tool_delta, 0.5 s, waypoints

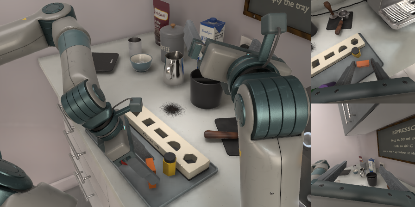R 126 233 551, -4 7 100, 96 29 1, 128. L -20 565 521, 50 86 10, 20 0 -98, 61. Camera 619, -1 58 82, 100 1 0

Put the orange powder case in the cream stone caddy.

R500500500500500500500 L500500500500499500460
